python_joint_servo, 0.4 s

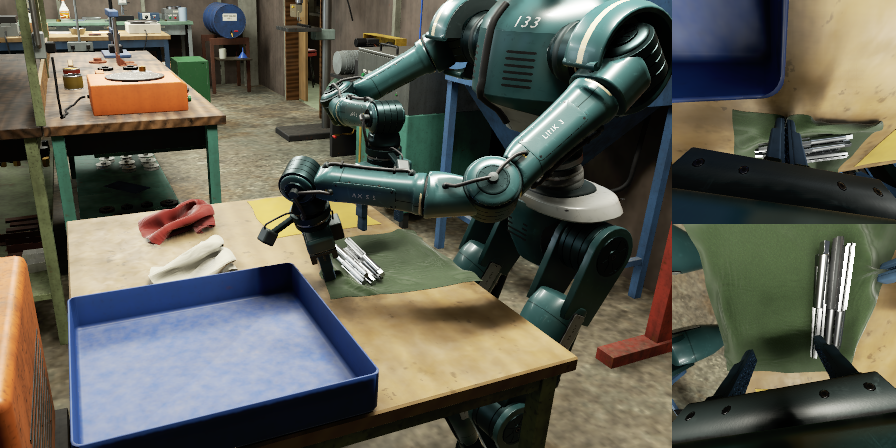R joints 56 27 -80 116 61 -98 -15, 331 -55 73, -1 -1 -100, 99 17 -1, 80. L joints 51 5 -52 56 59 -100 27, 481 32 22, -31 -16 -94, -18 -96 22, 2. Torso joints 433. Base. Camera 873 958 518, -37 -85 -37, -92 40 2
right.servo_j([0.975, 0.463, -1.391, 2.028, 1.058, -1.712, -0.260])
right.gripper.move(0.080)
left.servo_j([0.895, 0.079, -0.902, 0.984, 1.027, -1.746, 0.470])
left.gripper.move(0.002)
torso.move(0.433)
base.move(0.000, 0.000, 0.000)

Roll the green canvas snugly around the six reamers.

right.servo_j([0.986, 0.332, -1.371, 1.789, 1.035, -1.677, -0.231])
left.servo_j([0.896, 0.079, -0.901, 0.983, 1.027, -1.747, 0.469])
left.gripper.move(0.004)
